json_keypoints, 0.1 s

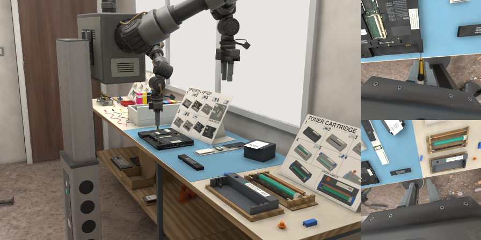R 449 -291 1242, 0 0 -100, -1 -100 0, 30. L 348 177 954, 0 0 -100, -35 -94 0, 14. Base. Camera -498 -1609 1457, 47 85 -24, 88 -48 0
{"right": {"points": [448.4, -290.5, 1361.6, 448.7, -265.7, 1241.6, 448.5, -315.6, 1241.7]}, "left": {"points": [347.9, 177.4, 1074.4, 342.4, 161.4, 954.5, 354.3, 192.8, 954.4]}, "base": [0.0, 0.0, 0.000]}

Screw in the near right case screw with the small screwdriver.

{"right": {"points": [449.1, -290.5, 1361.5, 449.4, -265.7, 1241.5, 449.1, -315.6, 1241.6]}, "left": {"points": [349.2, 179.3, 1071.3, 341.6, 172.6, 951.3, 357.3, 185.0, 951.3]}}
